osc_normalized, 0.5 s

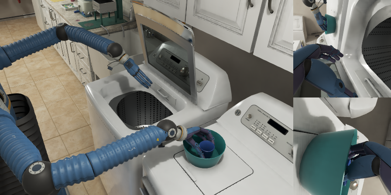R 795 -860 995, 41 -61 -68, 86 50 8, 66, tips 15 0 144, 23 80 143, 6 81 143, -10 80 138. L 816 -282 1052, 64 -7 -77, 11 99 -1, 116, tips 15 27 139, 23 -111 142, 6 -111 142, -10 -112 138. Camera 159 -1416 1848, 42 70 -58, 86 -52 0

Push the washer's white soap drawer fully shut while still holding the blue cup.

[0.000, 0.000, 0.000, 0.000, 0.000, 0.000, 0.13, 0.000, 0.000, 0.000, 0.000, 0.000, 0.000, 0.000, 0.000, 0.000, 0.000, 0.000, 0.000, -0.003, 0.005, 0.007, 0.000, 0.000, 0.000, -1.00, 0.000, 0.000, 0.000, 0.000, 0.000, 0.000, 0.000, 0.000, 0.000, 0.000, 0.000, 0.000]
